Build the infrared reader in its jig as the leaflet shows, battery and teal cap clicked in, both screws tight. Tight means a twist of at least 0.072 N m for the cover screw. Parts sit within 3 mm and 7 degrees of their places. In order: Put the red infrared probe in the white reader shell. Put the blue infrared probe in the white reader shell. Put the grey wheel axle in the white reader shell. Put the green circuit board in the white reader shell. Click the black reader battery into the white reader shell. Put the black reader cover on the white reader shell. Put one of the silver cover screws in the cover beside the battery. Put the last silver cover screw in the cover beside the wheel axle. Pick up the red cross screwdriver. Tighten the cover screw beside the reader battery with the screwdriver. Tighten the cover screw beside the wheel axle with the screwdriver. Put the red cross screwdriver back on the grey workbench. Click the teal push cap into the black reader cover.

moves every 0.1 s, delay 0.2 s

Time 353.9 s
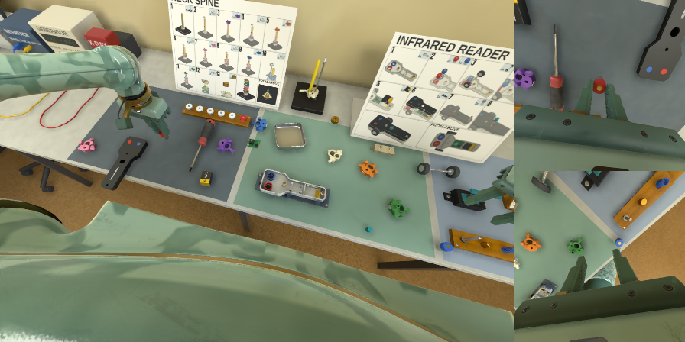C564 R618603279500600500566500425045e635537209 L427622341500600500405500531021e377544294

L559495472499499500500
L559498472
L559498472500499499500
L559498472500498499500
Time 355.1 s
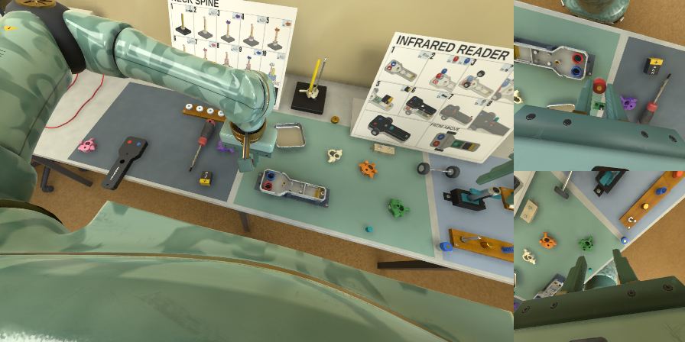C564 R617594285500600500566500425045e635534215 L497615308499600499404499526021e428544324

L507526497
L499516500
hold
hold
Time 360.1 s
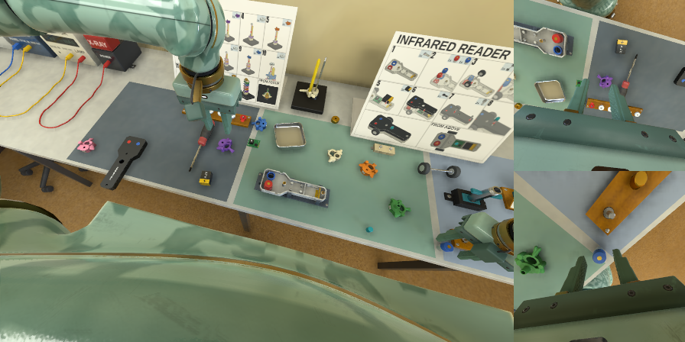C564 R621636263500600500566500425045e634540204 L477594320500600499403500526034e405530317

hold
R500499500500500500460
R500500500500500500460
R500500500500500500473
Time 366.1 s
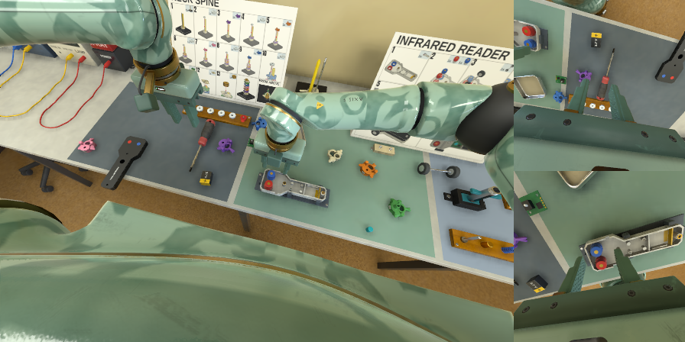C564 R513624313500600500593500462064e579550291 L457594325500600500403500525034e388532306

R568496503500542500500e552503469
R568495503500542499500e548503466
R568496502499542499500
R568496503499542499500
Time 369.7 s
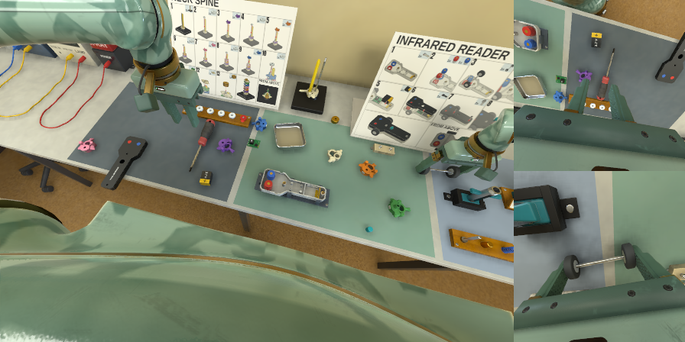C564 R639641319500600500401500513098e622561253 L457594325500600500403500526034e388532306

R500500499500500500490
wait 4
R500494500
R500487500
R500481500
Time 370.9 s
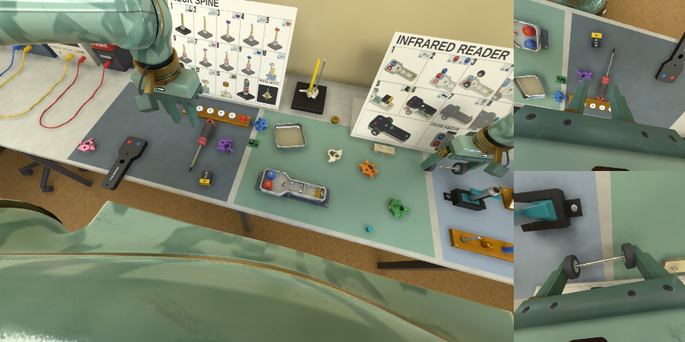C564 R639634319500600500401500512098e625557251 L457594325500600500403500526034e388532306

R447481495499479501500
R434491494499478501500
R431496494499479501500
R430499494500480501500
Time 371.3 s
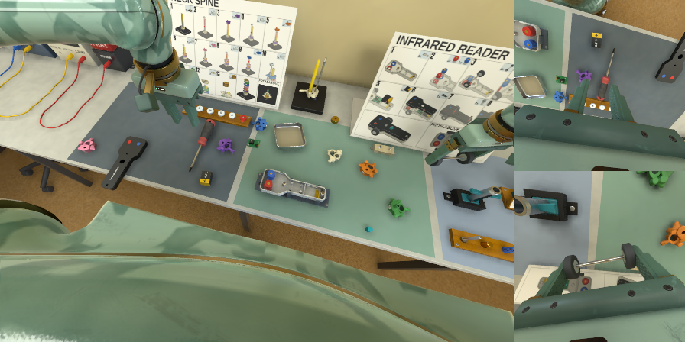C564 R628621318500600501401501488098e628551246 L457594326500600500403500525034e388532306

R429499493500480501500
R431498493499480501500
R430498494499479501500
R430499494500479501500
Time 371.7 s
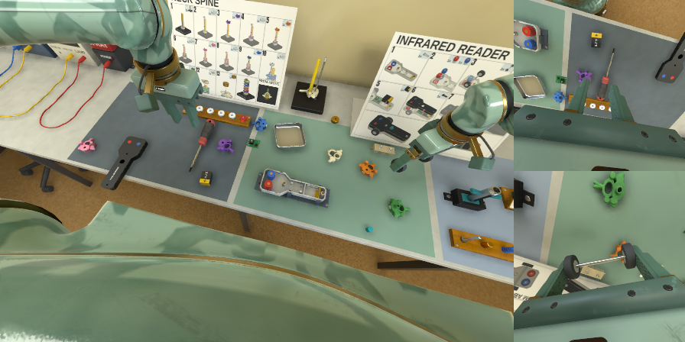C564 R599620315500600501408500460098e627551249 L457594325500600500403500526034e388532306

R430499493500480501500
R430498493500480500500
R431498494500480500500
R431498494500480501500
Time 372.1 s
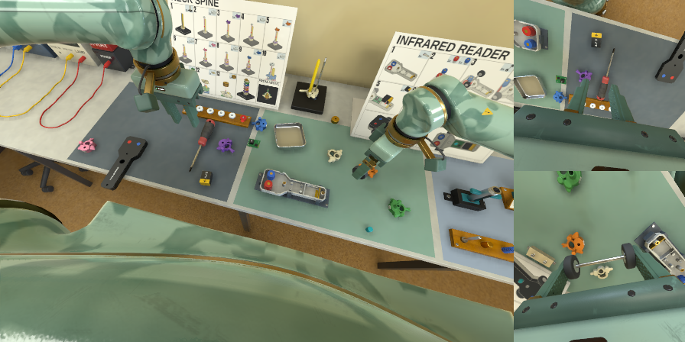C564 R570619312500600500424500435098e620553260 L457594325500600500403500526034e388532306

R431498493500480501500
R432498494500480501500
R433500494500480501500
R441511494500482501500
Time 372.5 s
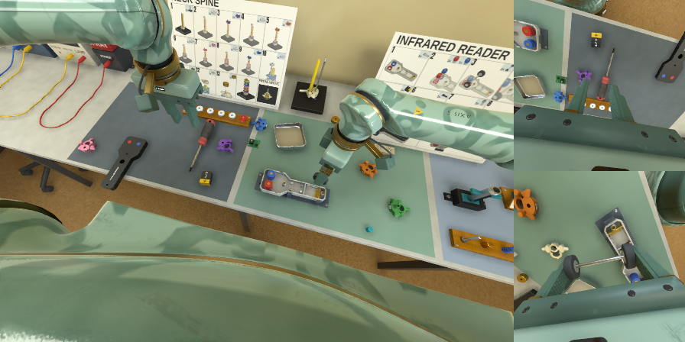C564 R542619310500600500446500416098e605555276 L457594325500600500403500526034e388532306

R452522495500484501500e459517515
R473528497500489501500e475521504
R491527499501495501500
R500518499
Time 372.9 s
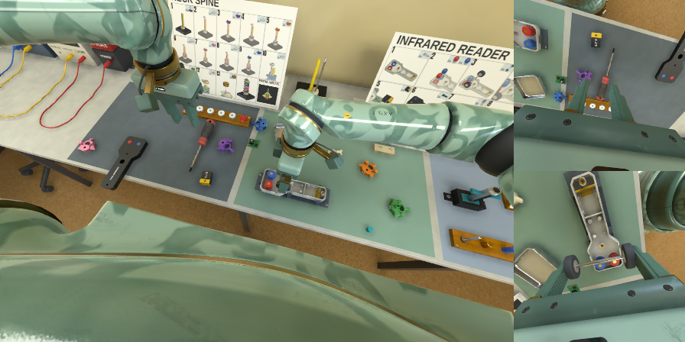C564 R517623307500600499470499405098e586559287 L457594325500600500403500525034e388532306

hold
R501500500500500500500
hold
hold
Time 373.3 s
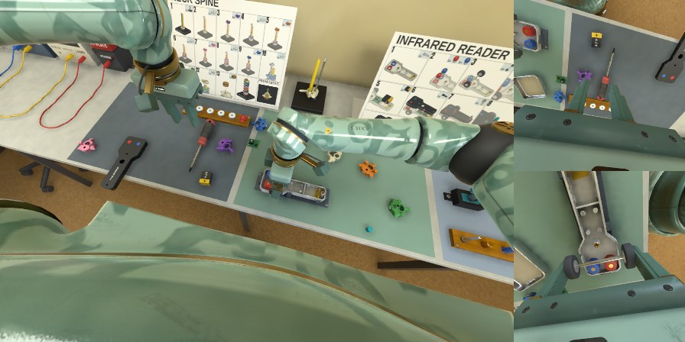C564 R514631307499600500474500403098e583564286 L457594325500600500403500526034e388532306

hold
hold
R500507500
R500515499
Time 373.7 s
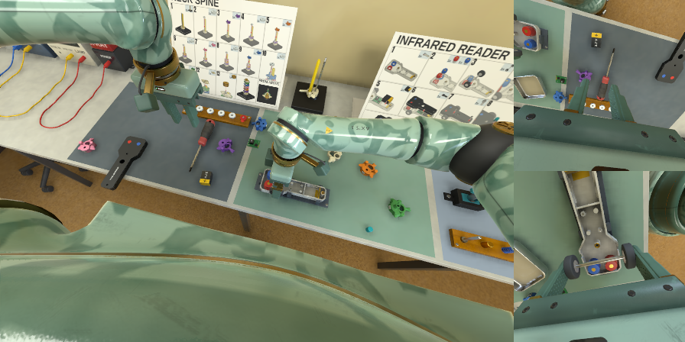C564 R515631307499600500474500403098e583564286 L457594325500600500403500525034e388532306

R500517499
R501514499
R500512499
R500510499
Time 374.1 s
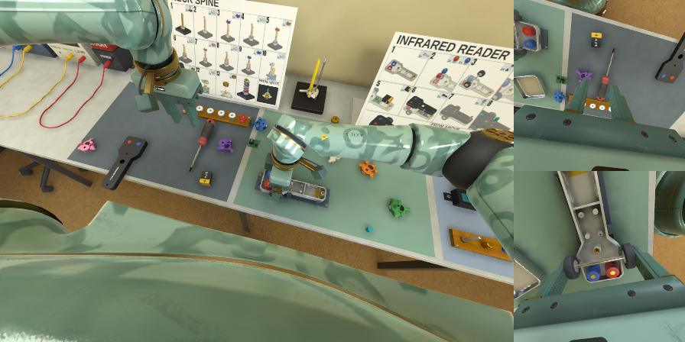C564 R515637307500600500474500403098e582566285 L457594325500600500403500525034e388532306

R500506500
hold
hold
R500501500500501500512
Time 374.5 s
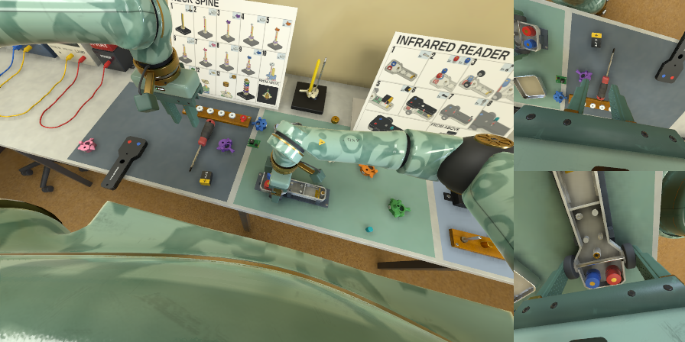C564 R515640307499600500474500403098e582568284 L457594325500600500403500526034e388532306

hold
R500500499
hold
R500498499
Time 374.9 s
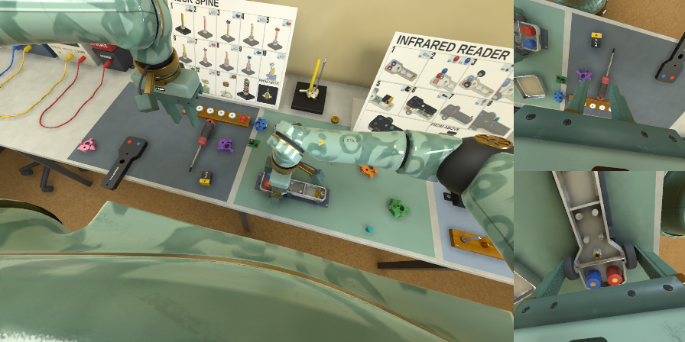C564 R515640307500600500474500404110e582569284 L457594325500600500403500526034e388532305

R500493500
R500486500
R500479500
R502475500
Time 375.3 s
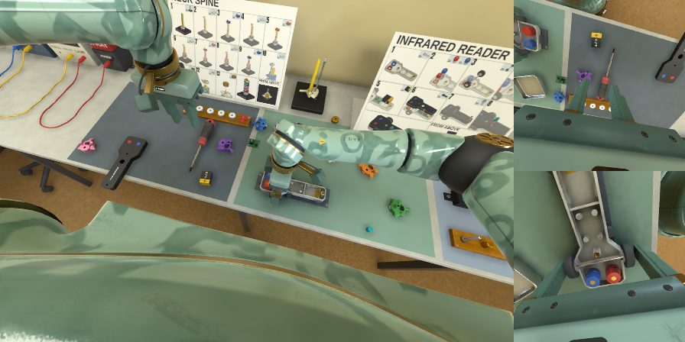C564 R515638307499600500474500404110e582568284 L457594325500600500403500526034e388532306

R510468498
R521464496 L502501501
R535461494 L514509507
R546461492500499499500 L529519515
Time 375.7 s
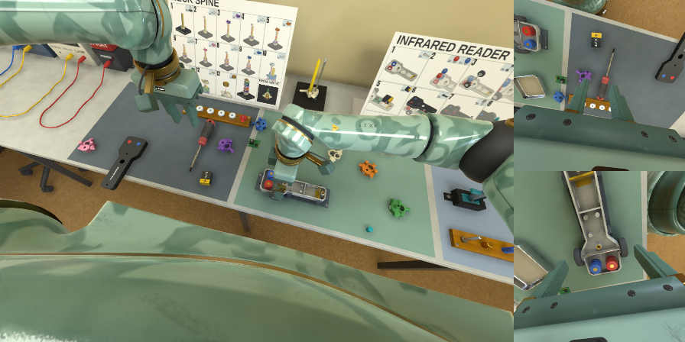C564 R518627306499600500474500404110e585562286 L457594325500600500403500525034e388532305

R553461491e547473477 L542528522
R554461491 L550533527500499500500e550522530
R553461491 L554536528
R551462491 L553538528
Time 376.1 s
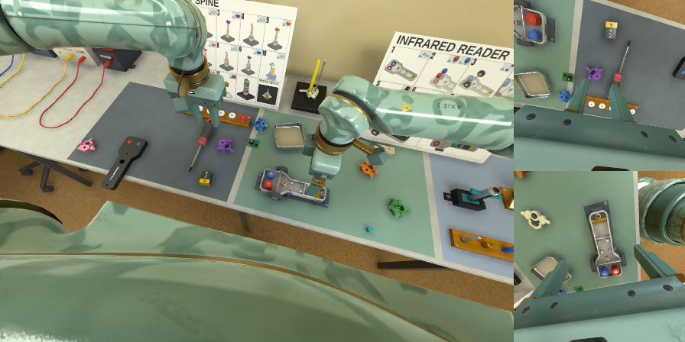C564 R536610303500600501474501403110e602550280 L470603333500600499403500525034e398535313

R544467492 L546543525
R535474493 L537546520
R520486496 L521543511
L507534504
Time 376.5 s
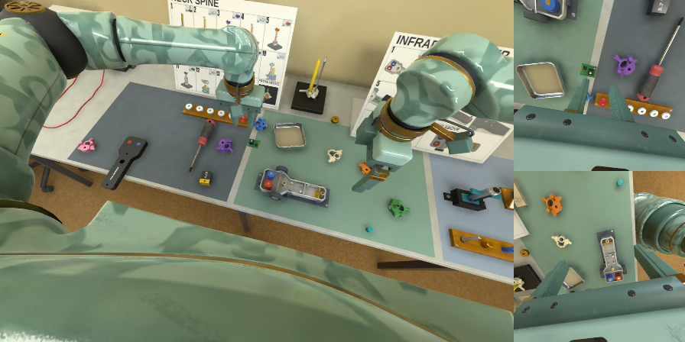C564 R556596300500600501474501403110e618539266 L490620344499600499403500525034e421546323

R500499499499500500500 L500520500
hold
L500500500
hold
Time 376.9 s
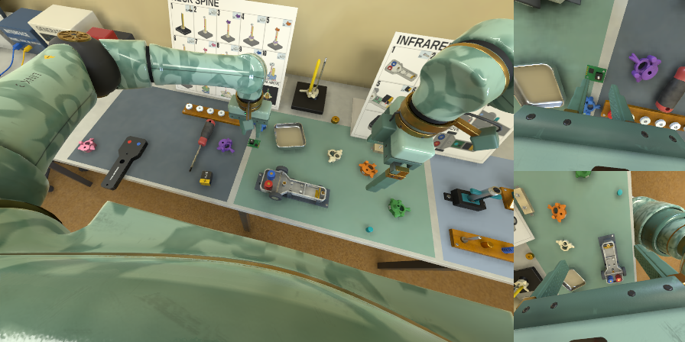C564 R559594300500600500475500403110e622537262 L494632345500600499403500525034e429555322

hold
hold
L500510499
L500521499
L500525499500501501500
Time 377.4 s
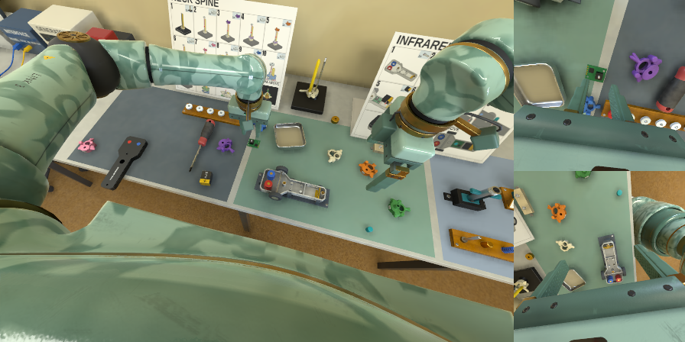C564 R559594300500600500475500403110e621537262 L494632345500600500403500525034e428555322

L500522499501501500500
L500514499
hold
hold
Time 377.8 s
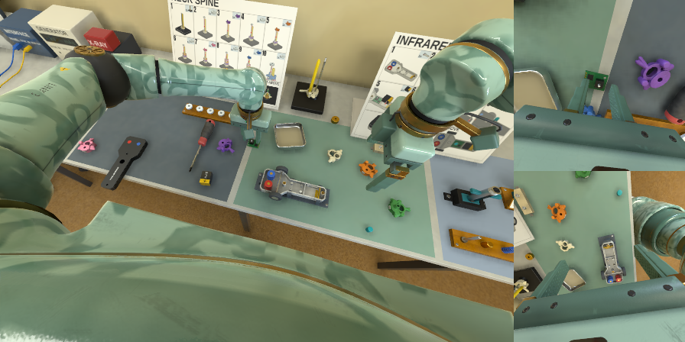C564 R559594300500600500475500403110e621537262 L494641345500600500403500525034e430560321

hold
L500499500500500500466
hold
hold
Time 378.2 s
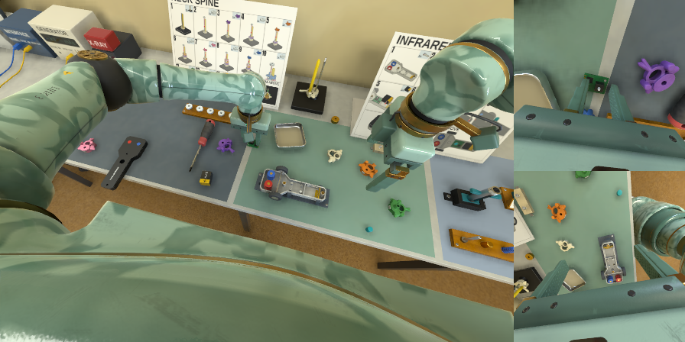C564 R559594300500600500475500403110e621537262 L494643345500600500403500525033e431561321

hold
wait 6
R511500497 L500493499
R523500494 L501486499
R533499491 L501481499
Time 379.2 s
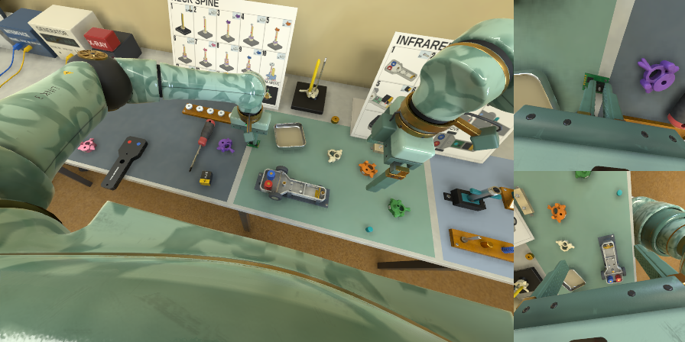C564 R559594300500600500475500403110e621537262 L494642345500600500403500525013e431561321

R538499489 L501477499
R533500490 L501465498
R525500493 L504455494
R514499496 L516461477
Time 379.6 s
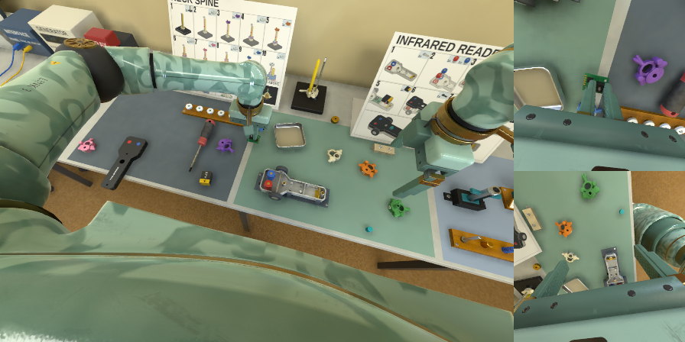C564 R574594296499600500475500403110e628536250 L494634345500600501403500525013e429557322

L530474459
L539484447
L541490444
L541493444
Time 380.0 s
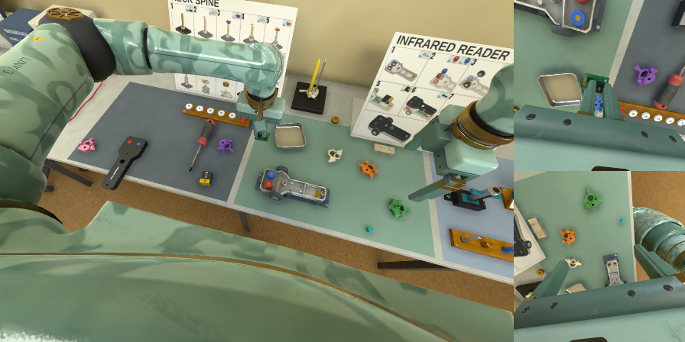C564 R579594295500600500475500403110e631536244 L503619333500600501403500525013e431549324

L541496444
L537506450
L530518459
L517526477
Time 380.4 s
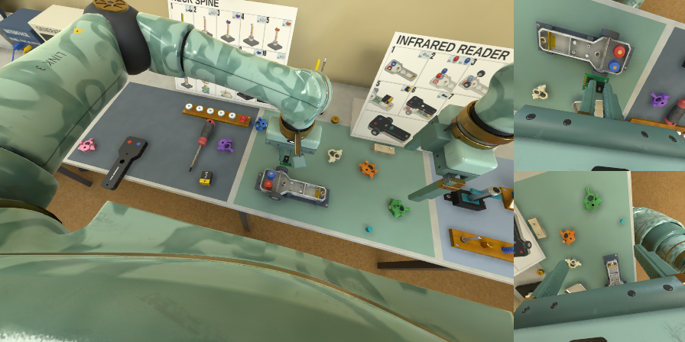C564 R579594295500600500475500403110e631536244 L520617311499600501403499525013e448546325

L506527492
L500518499
hold
hold
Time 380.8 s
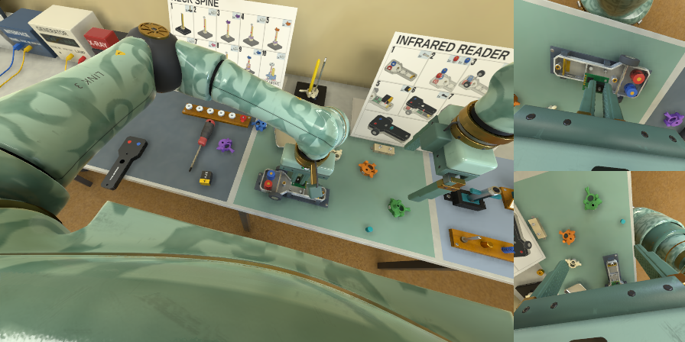C564 R579594295500600500475500403110e631536244 L526627302499600500403499525013e459552322

hold
L499510500500502500500
L498519501500503500500
L499521500
L500516500
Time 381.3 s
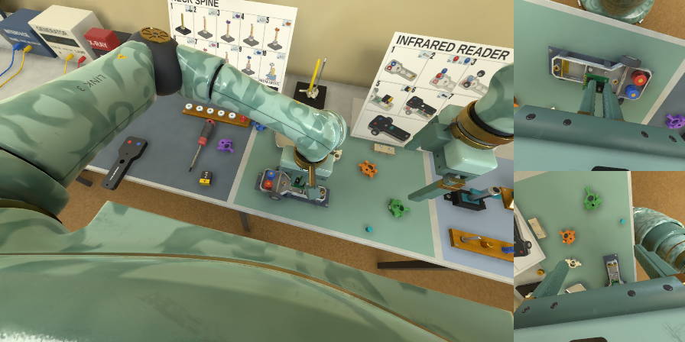C564 R579594295500600500475500403110e631536244 L526629302500600500404500526013e459554321

L500509500501501500500
hold
R500500500
hold
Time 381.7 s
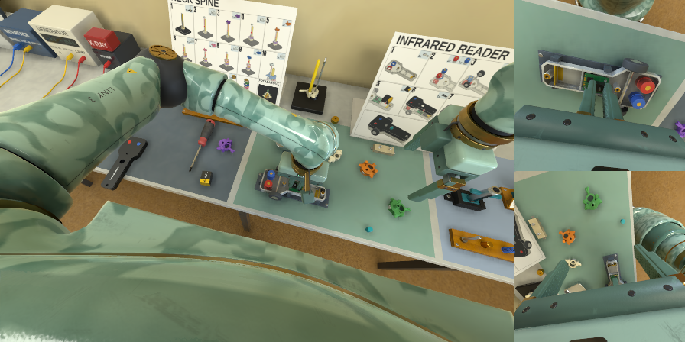C564 R579594295500600500475500403110e631536244 L526636302500600501404500528013e459559320

L499501500500500500513
hold
hold
hold
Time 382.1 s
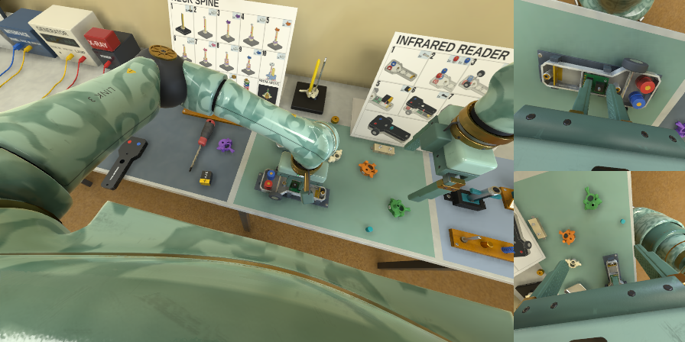C564 R579594295500600500475500403110e631536244 L526636302500600500404500529026e459559320

L500499500
L500493500
L500485500
L500479499
L498476500500500500526
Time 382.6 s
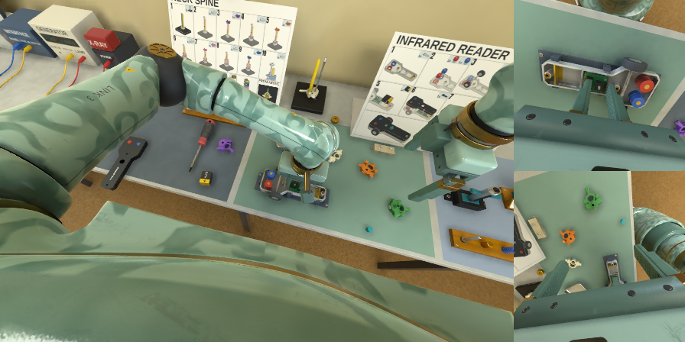C564 R579594295500600500475500403110e631536244 L526634302500600501404500529026e459558320

L488475501500499500500
L475476502500497500500
L458484505500496500500
L444491507499496500500
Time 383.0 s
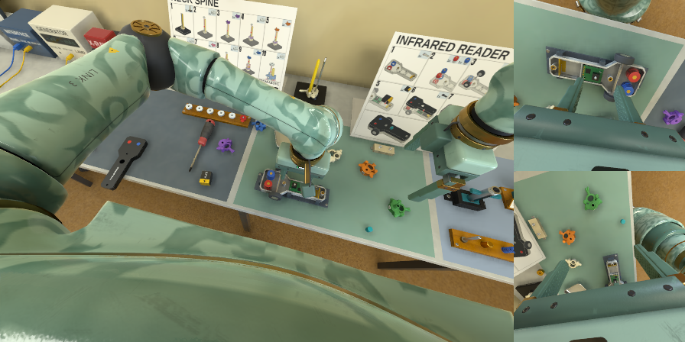C564 R579594295500600500475500403110e630536244 L522625303500600501404500528052e456551323

L438495507499496500500e437494502
L436496507500496501500e435496496
L437497507500496501500
L436496507500496501500
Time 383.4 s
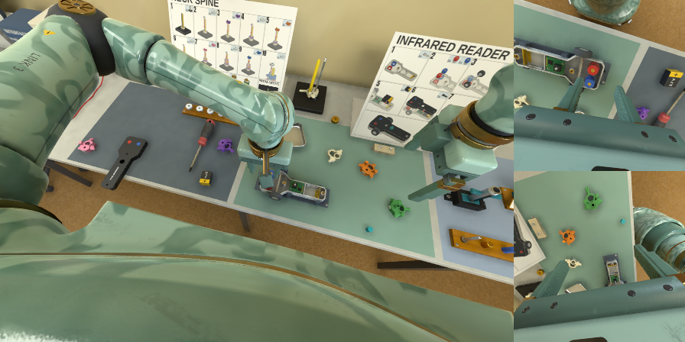C564 R579594295500600500475500403110e631536244 L500620305501600501402501522052e435546325

L436496507499495501500
L438499507499495501500
L447511506500496501500
L459524504500497501500
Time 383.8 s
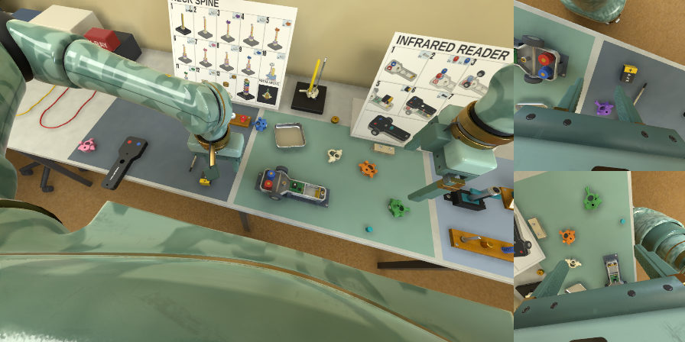C564 R579594295500600500475500403110e631536244 L474619309501600500401501516052e408544318

L476529502
L491526501500499501500
L499515500
hold
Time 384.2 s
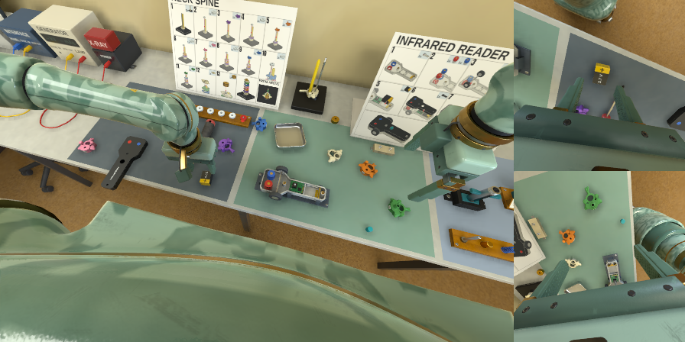C564 R579594295500600500475500403110e631536244 L460628310500600500401501512052e392547308

hold
hold
L499509500
L499518500
L498522499500499500500
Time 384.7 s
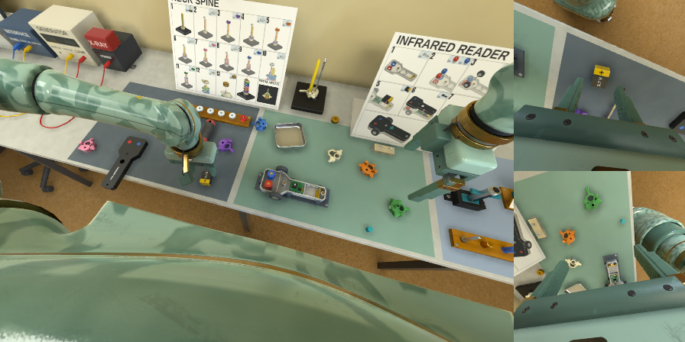C564 R579594295500600500475500403110e631536244 L460631310500600500401500512052e392549308

L499519499
L499511500
L500504500
hold
